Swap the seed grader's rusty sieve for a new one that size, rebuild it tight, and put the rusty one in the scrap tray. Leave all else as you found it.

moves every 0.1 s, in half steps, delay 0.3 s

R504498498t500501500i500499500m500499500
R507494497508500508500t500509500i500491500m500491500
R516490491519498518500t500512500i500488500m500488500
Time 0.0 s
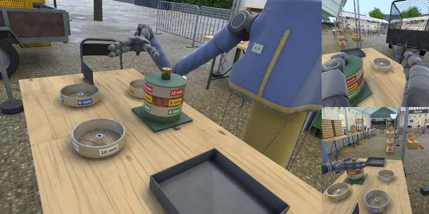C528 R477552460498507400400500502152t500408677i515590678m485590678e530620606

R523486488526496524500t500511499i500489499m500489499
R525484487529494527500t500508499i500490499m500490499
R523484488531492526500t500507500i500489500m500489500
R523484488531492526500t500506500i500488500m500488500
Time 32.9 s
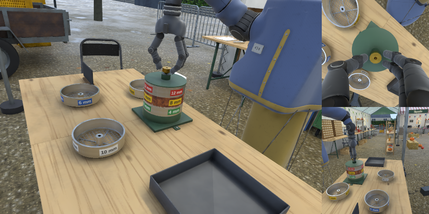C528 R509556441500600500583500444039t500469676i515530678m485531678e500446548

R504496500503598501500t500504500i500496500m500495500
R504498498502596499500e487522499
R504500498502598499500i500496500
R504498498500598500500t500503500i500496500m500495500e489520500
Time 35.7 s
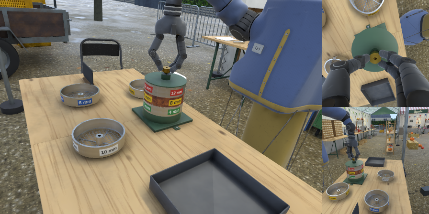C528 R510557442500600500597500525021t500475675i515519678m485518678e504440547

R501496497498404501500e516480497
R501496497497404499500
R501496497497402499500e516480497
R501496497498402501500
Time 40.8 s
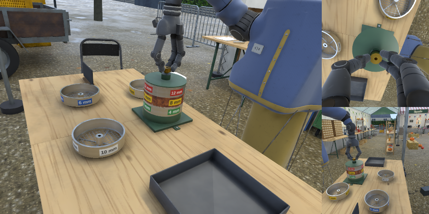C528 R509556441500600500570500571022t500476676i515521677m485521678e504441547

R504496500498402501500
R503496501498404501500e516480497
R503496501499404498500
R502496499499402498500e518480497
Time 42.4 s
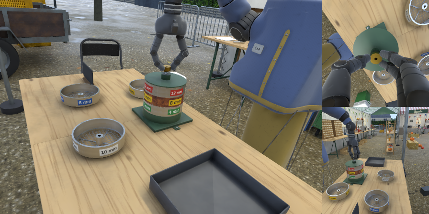C528 R510555442500600500400500494021t500477676i515520677m485521677e518424544

R501490497e504494500
R500472496
R503460486498504501500
R503466462500510500500
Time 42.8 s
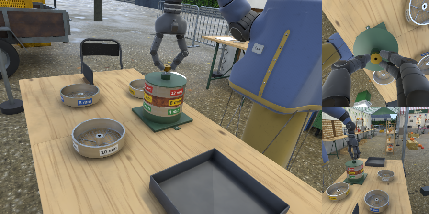C528 R509555442501600500400501494021t500477676i515520677m485521677e519424544

R500480435501516502500
R498498409501520502500
R497514401500524500500
R498530400500524500500
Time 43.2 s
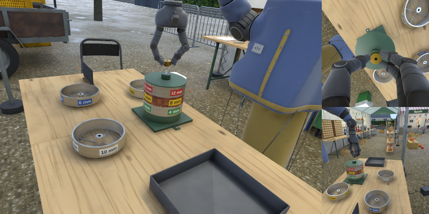C528 R509548438501600500400501498021t500477676i515520677m485521677e521422542

R498544405500524500500
R498558416499524503500e485550410
R499570426499524503500e482556418
R501580436498524501500e475566428
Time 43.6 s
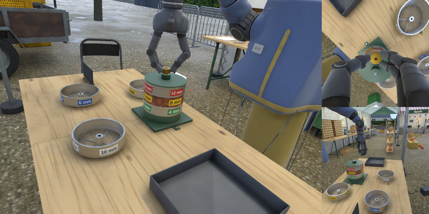C528 R508552417501600500401501515021t500477676i515520677m485521677e520427522

R500590445498524501500
R499598457498524501500
R502600469499524503500
R502600480499522503500
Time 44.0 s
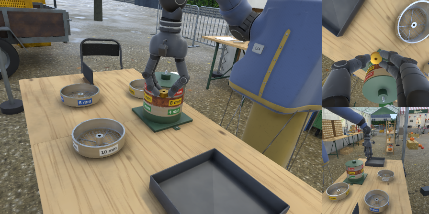C528 R507569399501600501406500534021t500477676i515520677m485521677e515442501

R503596488498522501500
R501580493498518501500
R501562497499512503500
R503544501499506503500
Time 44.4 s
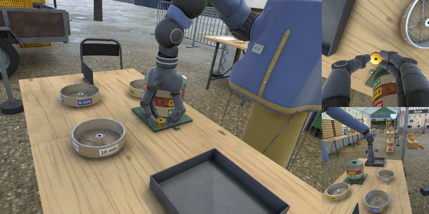C528 R507589393500600501412500548021t500477676i515520677m485521677e510454493

R503528501t500518493i500487495m500486495
R503514501t500504499i500497499m500497499
R502504499500500500500t500499500i500501500m500501500
Rt500498500i500502500m500502500
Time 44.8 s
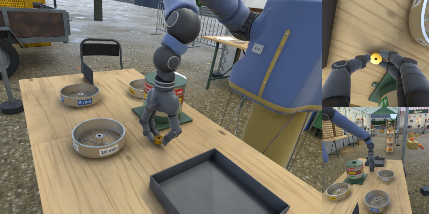C528 R507603392500600500418500557021t500477676i515520677m485521677e506465490

Rt500497500i500503500m500503500
Rt500495500i500506500m500506500
Rt500491500i500511500m500511500
Rt500490501i500509501m500512501
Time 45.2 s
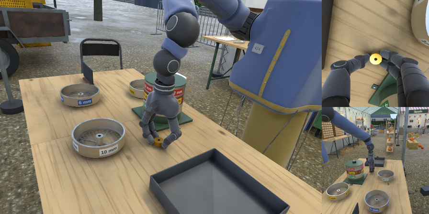C528 R506605392500600500418500557026t500474676i515522677m485523678e506466489

Rt500496501i500506501m500510501
R502494499t500499501i500503501m500507501
R502476499t500501500i500503501
R503454501i500502500m500499500e509474507
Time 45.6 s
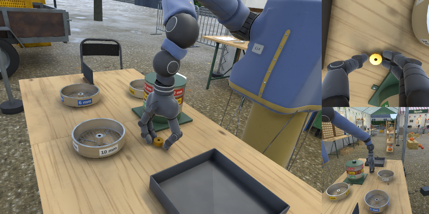C528 R506606392500600500418500557043t500466676i515531677m485532677e506466489

R503426503500502500500i500501500m500497500e515458515
R502408506500504500500e516450521
R502400510500506500500m500498500e516448528
R503400518500506500500
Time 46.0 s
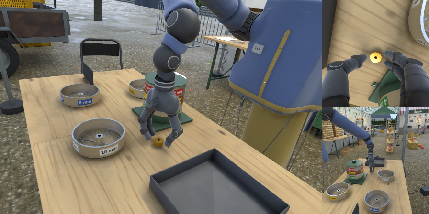C528 R506601392500600500418500557049t500465677i515534678m485538678e507463491

R504404529502506499500
R503406538502506499500
R505410548502506499500
R506418559502506499500
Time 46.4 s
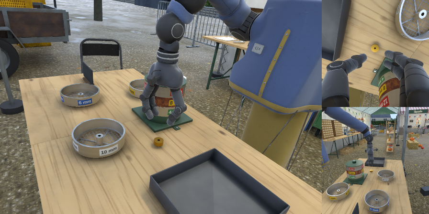C528 R507578396500600499420500560047t500465677i515534678m485535678e511447501

R505426567502506499500
R507434576502506499500
R508446584502506499500e505464583
R508456590502506499500
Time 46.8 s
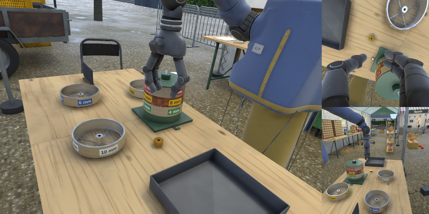C528 R507561405500600499423500564047t500465677i515534678m485535678e513439512

R510472594502506499500
R508488590502504499500t500505500i500496500m500495500
R506508574502504499500i500495500m500494500
R505526552502504499500t500505500i500495500
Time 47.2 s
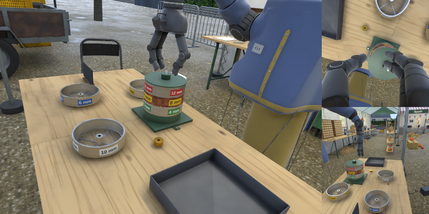C528 R509549424500600499426500567047t500465677i515534678m485535678e514431531

R505546526t500505500i500495500m500494500
R503558507t500504500i500495500m500495500e478526490
R504556498t500502499i500498499m500498499
R504538498t500508497i500494498m500494498
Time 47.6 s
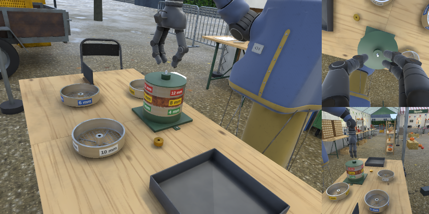C528 R510551440500600499428501570038t500470677i515530678m485530678e511431546

R504520500t500503499i500498499m500498499
Rt500506499i500496500m500495499
Rt500509498i500494499m500493499
R502500499t500512497i500492498m500491498
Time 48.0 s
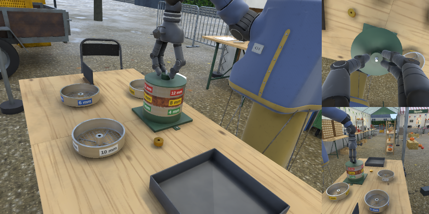C528 R510562441500600500428500570028t500475676i515526677m485525678e507436544

Rt500517494i500487496m500486496
Rt500519492i500485495m500484495
Rt500522490i500483494m500482493
Rt500525488i500481493m500480492
Rt500525488i500481493m500479492
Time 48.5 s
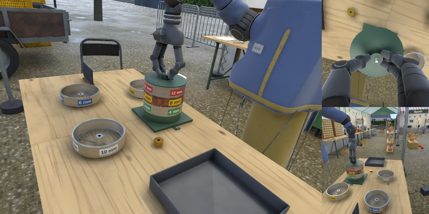C528 R510563441500600500428500570024t500477676i515524677m485523677e507437544

hold
R504494498i500481493
R504474498
R502452499
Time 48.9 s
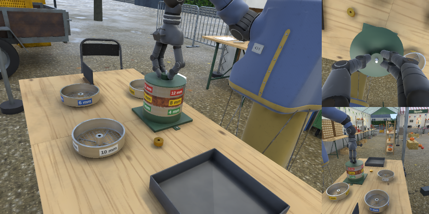C528 R510563441500600500428500570022t500478675i515523677m485523677e507437544

R502430499
R499420498
R481434495500502500500e522474506
R456458493502504499500e514486496
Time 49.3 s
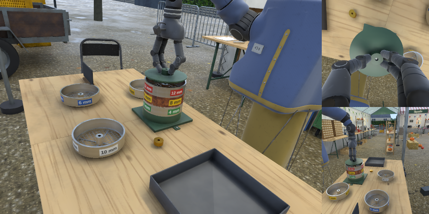C528 R510557441500600500428500570022t500478675i515523677m485523677e509435546

R427478488502504499500e501502487
R407492486500506500500e492512482
R400506486501506502500
R403518487499506503500
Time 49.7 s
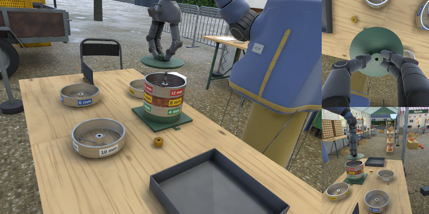C528 R503545440501600500430500571022t500478675i515523677m485523677e513429547

R408532488499506503500
R413546490499506503500
R419558489499506503500e459558470
R430568489499506503500e448574475
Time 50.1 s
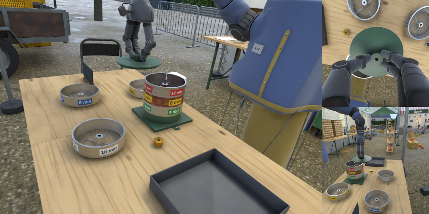C528 R478549437501600500433501574022t500478675i515523677m485523677e509435541

R440582491501506502500e450576476
R451588493499506503500e461568475
R465592494499506503500
R472594497499506503500e458580488
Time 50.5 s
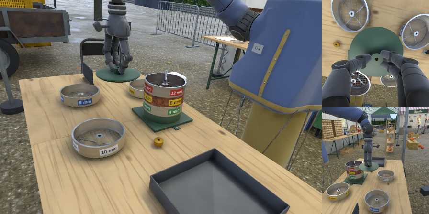C528 R463562435501600500436501577022t500478675i515523677m485523677e502444537

R481600497499506503500e452594495
R488598498499506503500
R496582500501506502500
R502562499
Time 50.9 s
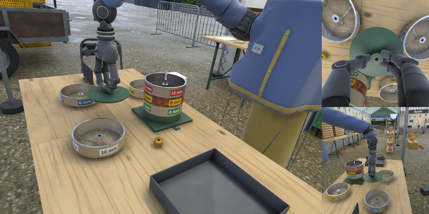C528 R455582434501600500440501580022t500478675i515523677m485523677e494459532

R506542498
R504530500t500518493i500485495m500483494
R503514501t500506498i500495499m500494499
R502506499t500499500i500501500m500501500
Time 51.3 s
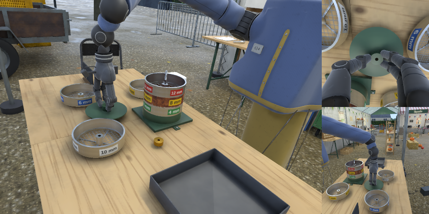C528 R453600434501600500442500582022t500478675i515523677m485523677e488472531

Rt500498500i500502500m500502500
Rt500498500i500504500m500503500
Rt500497500i500504500m500504500
Rt500491501i500510501m500510501
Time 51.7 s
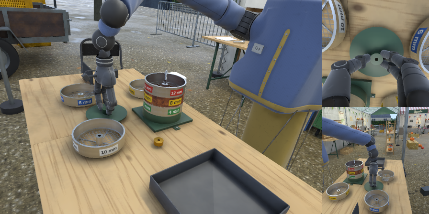C528 R453602434500600500442500582026t500476675i515524677m485525678e487475530

Rt500489501i500512501m500511501
Rt500493501i500512501m500511501
R503498501t500496501i500509502m500509501
R503480501t500499500i500507501
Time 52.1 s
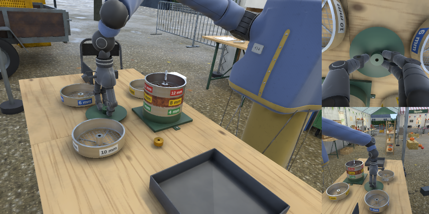C528 R453603434500600500442500582037t500470676i515529677m485529677e487475530

R503456501498500501500t500503500i500501501m500500501
R509424500495498504500t500505500i500495500m500495500
R514404503494496507500t500505500i500489500m500490500
R526396504492494508500i500495500m500494500
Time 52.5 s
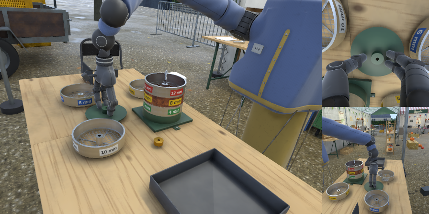C528 R453600434500600500442500582052t500464677i515539678m485539678e488474531

R538398503492494508500t500502500i500495500m500494500
R551406506492494508500t500504499i500498499m500498499e522446547
R561414506492494508500t500501500i500497500m500498500e525448548
R573420508492492508500m500499500
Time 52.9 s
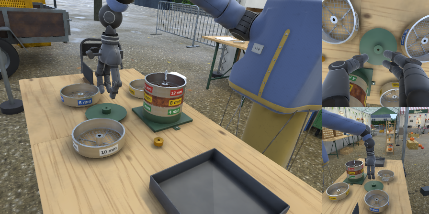C528 R457581435495600495439501580039t500470677i515531678m485531678e491464539

R581428511492492508500
R586438513492494508500
R592446512492494508500t500499500
R599454512493492509500e522468536
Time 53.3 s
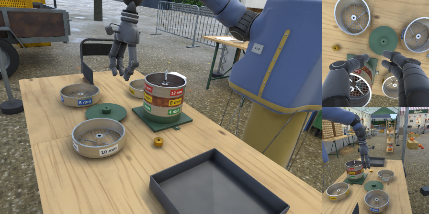C528 R471563437488599488435501576035t500471676i515529678m485529678e497452550

R601460511493494509500e522468532
R601470511492494508500e519476524
R597484513494494507500e515482520
R576498511496494506500
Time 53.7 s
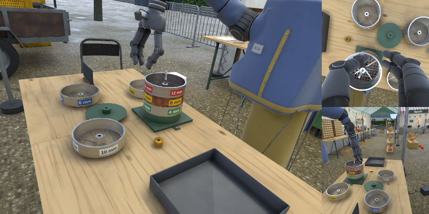C528 R491552439481596481431501573035t500470676i515528678m485528678e502444560

R551510506497496503500
R525510502
hold
hold
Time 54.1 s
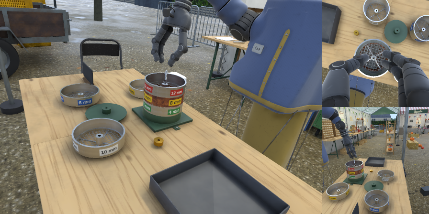C528 R509550442476594476429500570035t500470676i515528678m485528678e506438563

R504498498
hold
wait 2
R502516499
R502538499t500504500i500495500m500496500
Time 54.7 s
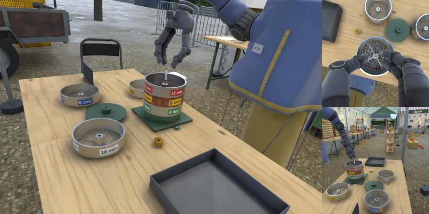C528 R510551442477594476428500570035t500470676i515528678m485528678e506439563

R502558499t500510500m500495500
R504566500t500505500i500495500m500495500e476532484
R504564500t500505500i500495500m500495500
R504554500t500503500i500495500m500495500
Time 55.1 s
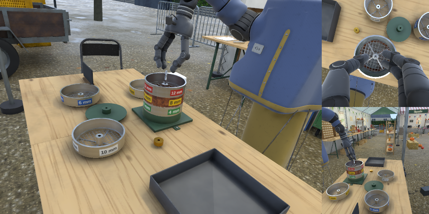C528 R510557442477594476428500570032t500472676i515526678m485527678e504441562

R504544500t500502499i500498499m500498499
R503534501t500509497i500493498m500493498
R502520499t500502499i500498499m500498499
R502504499t500507498i500494499m500495499
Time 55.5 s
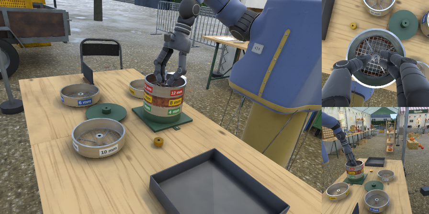C528 R510570442477594476428500570019t500479676i515520678m485521678e499447557

Rt500510497i500492498m500493498
Rt500513495i500490497m500490497
Rt500521491i500484494m500484494
Rt500525487i500481491m500481492
Rt500526487i500480491m500480492
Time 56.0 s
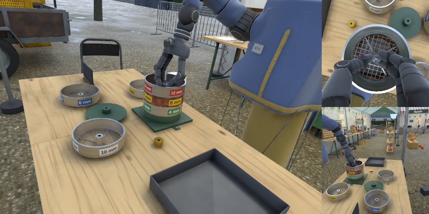C528 R510574442477594476428500570012t500483675i515517677m485517677e497450556

hold
hold
R501478497509500500500
R500456496519500498500e527458467
R503432497517500499500e533448481
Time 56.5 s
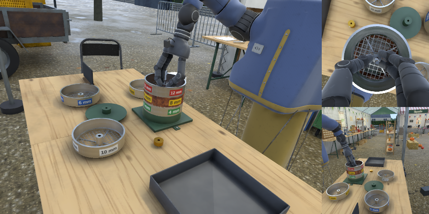C528 R510574442477594476428500570010t500484675i515516677m485516677e497450556

R502418499509500500500e532454504
R500408500504500500500e531456517
R497410499e528462520
R488428497e521472517
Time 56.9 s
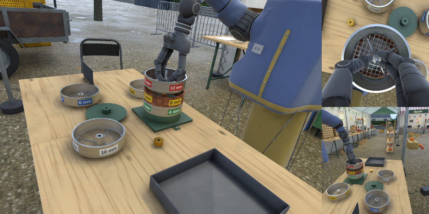C528 R510567441478596485428494569009t500484675i515515677m485516677e502443551

R472448490501502502500
R447470479500504500500t500523489i500483493m500482492
R424484470500504500500t500524488i500482492m500481491
R408500468501504502500t500525487i500481492m500480491e486518478
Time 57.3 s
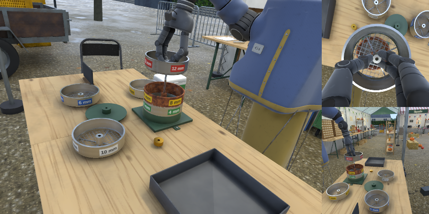C528 R509549442478597487428494569009t500484675i515515677m485516677e508435555

R405508467501504502500e485520471
R405512467501506502500e482526469
R406516469499506503500e479530468
R406522469499504503500e478532464
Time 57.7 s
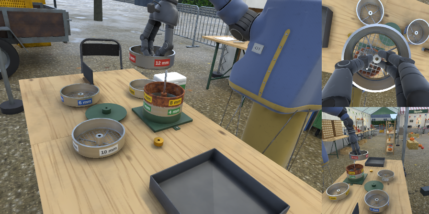C528 R493546436478597488430494571009t500484675i515515677m485516677e507436552

R405526467499504503500e478534459
R408530468499506503500e479536457
R410532467499506503500e480540454
R410536469499504503500e479544452
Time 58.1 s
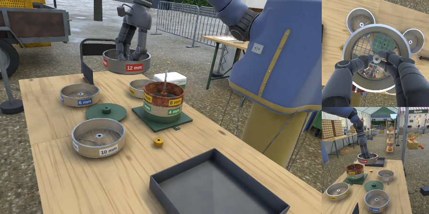C528 R469551429478597489433493574009t500484675i515515677m485516677e502444542

R413540470499504503500e479546450
R416544471499504503500e480550448
R417548470499506503500e481554447
R420556471e481560445
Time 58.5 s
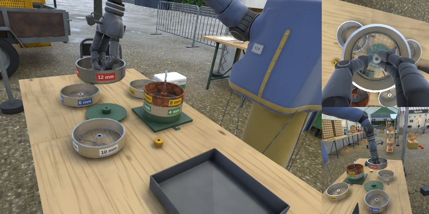C528 R451558423478597490436494576009t500484675i515515677m485516677e499450534

R425562473499504503500e481562447
R432570475499506503500e480574448
R440576478500506504500e473594457
R452584484500504504500
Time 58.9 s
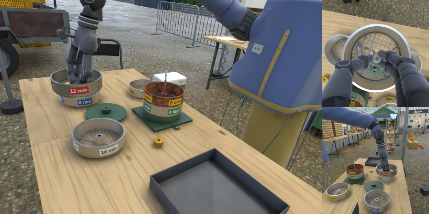C528 R432570417478597491438494578009t500484675i515515677m485516677e495460523

R462590488499504503500
R481576491499504503500
R496558495
R501542497499502503500
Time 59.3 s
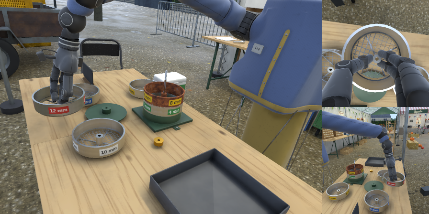C528 R418587413477597492441493581009t500484675i515515677m485516677e491477513

R502530499t500519491i500485494m500484493
R502516499t500507497i500495498m500495498
R503506501t500499500i500501500m500501500
Rt500498500i500502500m500502500
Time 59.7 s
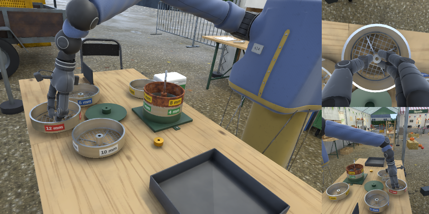C528 R415601411476597492443493582009t500484675i515515677m485516677e489486510

Rt500497500i500503500m500503500
Rt500496500i500503500m500504500
Rt500490501i500510500m500510501
Rm500513501
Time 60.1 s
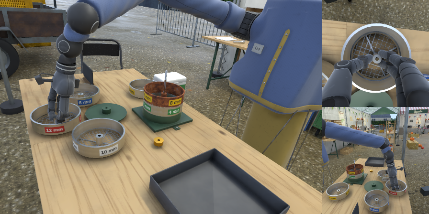C528 R415603411476597492443493582013t500482675i515518677m485518677e488488510

Rt500493501i500507501m500513502
Rt500494502m500510502
R504484498
R504460498t500495501
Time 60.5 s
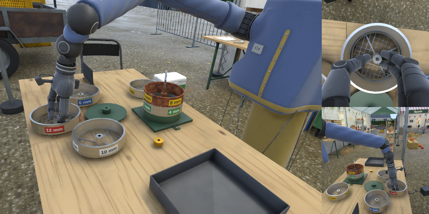C528 R415604411476597492443493582028t500475675i515525677m485524677e488488510

R504436500t500499500m500498500
R508422503t500501500m500495500
R527426508498498501500t500502500
R554432514497496499500
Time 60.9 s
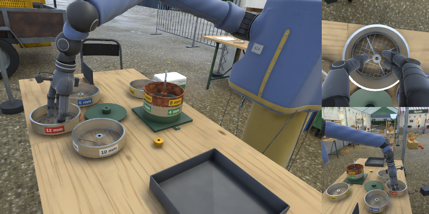C528 R415600411476597492443493582039t500469677i515528678m485534679e489486510

R573440523497494499500
R584444527498494501500
R591446528497496499500
R593446528497494499500
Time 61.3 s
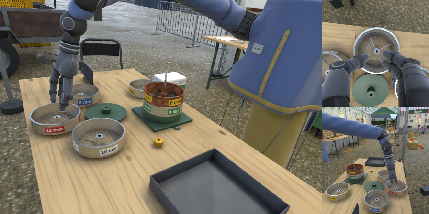C528 R421585413476596490442494581036t500470677i515528678m485529679e490475517

R593448528499494498500
R595452529499494498500e511462552
R596452530497494499500
R596454530497494499500
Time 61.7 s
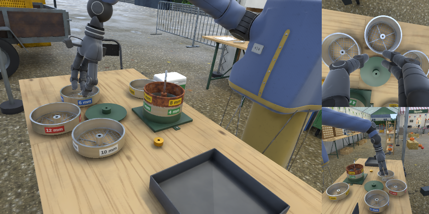C528 R439574419475596486439495579036t500470677i515528678m485529679e491465533

R598456530
R595458529499496498500
R597458528497494499500e515472544
R599460531497494499500e516472543
